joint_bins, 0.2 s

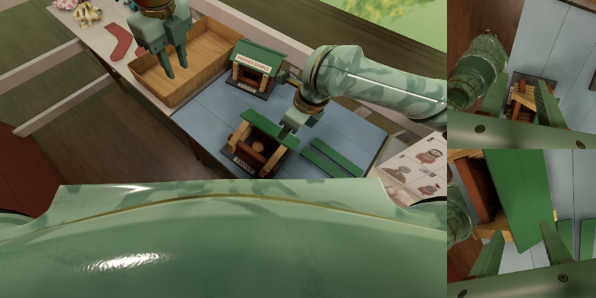R joints 61 52 -70 132 114 -123 71, 321 -200 1054, 0 0 -100, 73 -68 0, 48. L joints 107 30 -97 104 136 -107 -24, 428 106 1189, 0 0 -100, 76 -65 0, 36. Torso joints 453. Base. Camera 91 -2 1465, 39 -1 -92, -3 -100 0

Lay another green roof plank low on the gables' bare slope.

128 129 128 130 128 128 129 111 129 128 128 130 128 128 130 83 128 124 127 128
